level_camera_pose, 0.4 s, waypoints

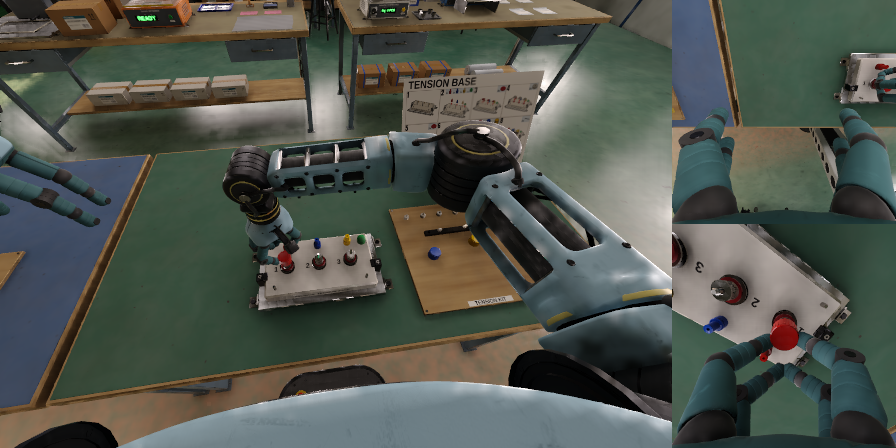R -127 475 266, 0 100 0, -74 0 -67, 18, tips 17 -16 130, 19 18 131, -19 5 127, -19 -5 127. L -398 260 201, 0 100 0, 99 0 13, 112, tips 19 66 131, 19 -66 131, -19 -66 131, -19 66 131. Base. Camera 569, 0 82 58, 100 0 0
R468619317500600500426500433018t500500500i500500500m500500500r500500500 L400565300500600500599500513112t500500500i500500500m500500500r500500500 B500500500

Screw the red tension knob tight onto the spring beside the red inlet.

R470619316500600500415500448003t502521490i499464479m500478486r500522486 L401565300500600500599500513112
